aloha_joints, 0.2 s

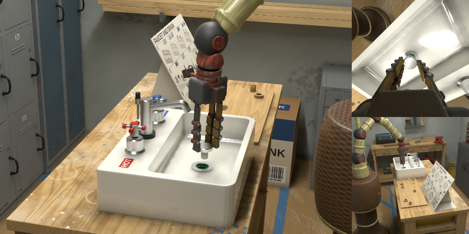R joints -60 14 29 93 -4 44 -106, 326 481 979, 4 -2 -100, 20 98 -1, 42. Torso joints 246. Base. Camera -470 1630 1606, 57 -73 -37, -79 -62 2
[-1.041, 0.247, 0.508, 1.617, -0.066, 0.761, -1.856, 0.32, 0.246, 0.000, 0.000, 0.000]

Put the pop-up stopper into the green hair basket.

[-1.038, 0.260, 0.515, 1.610, -0.065, 0.741, -1.858, 0.28, 0.246, 0.000, 0.000, 0.000]
